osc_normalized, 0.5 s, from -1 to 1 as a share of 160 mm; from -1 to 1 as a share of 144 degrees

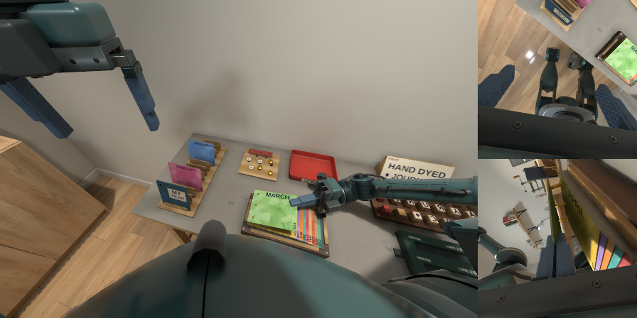R 313 -205 93, -2 99 -17, -7 -17 -98, 1. L 321 145 400, 0 0 -100, 0 -100 0, 110. Base. Head -8 47. Camera 109 -11 528, 68 -10 -73, -14 -99 0

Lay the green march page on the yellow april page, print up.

[0.003, 0.007, -0.030, -0.019, 0.012, 0.001, 1.00, 0.000, 0.000, 0.000, 0.000, 0.000, 0.000, -1.00, 0.000, 0.000, 0.000, 0.000, 0.000]
